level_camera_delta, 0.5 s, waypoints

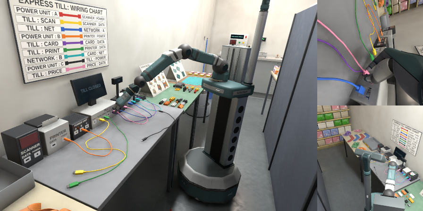R -240 486 1136, -46 85 26, -50 0 -87, 8, tips 14 26 125, 16 55 126, 6 44 70. Base. Camera 1343, 2 36 93, 100 -5 0

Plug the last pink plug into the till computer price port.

R499501500500500500501t501499500i500499500m500500500 B500500500
